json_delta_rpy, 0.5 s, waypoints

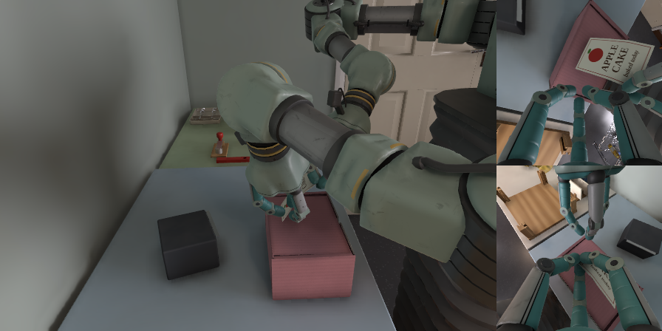R 444 30 212, 49 58 -65, 46 -80 -38, 0, tips 0 -7 146, 9 5 145, -6 5 146. L 508 77 186, -20 -35 -91, -44 -80 40, 12, tips 0 14 147, 12 -7 147, -12 -7 147. Base. Camera 553 559 509, 4 -90 -44, -100 -2 -5

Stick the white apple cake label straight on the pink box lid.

{"right": {"position": {"x": -1.2, "y": 2.1, "z": -6.5}, "rotation": {"roll": -2.6, "pitch": -1.1, "yaw": 2.0}, "thumb": {"thumb_x": 0.0, "thumb_y": 2.1, "thumb_z": -1.0}, "index": {"index_x": -1.0, "index_y": -0.1, "index_z": -0.3}, "middle": {"middle_x": 2.1, "middle_y": -2.8, "middle_z": -1.3}}, "left": {"position": {"x": 0.0, "y": -0.2, "z": 0.0}, "grip": 0.09, "thumb": {"thumb_x": 0.0, "thumb_y": -0.1, "thumb_z": 0.5}, "index": {"index_x": 0.6, "index_y": -0.5, "index_z": -0.2}, "middle": {"middle_x": -0.1, "middle_y": -0.1, "middle_z": 0.3}}, "base": {"forward": 0.1, "left": -0.1, "turn_left": 0.0}}
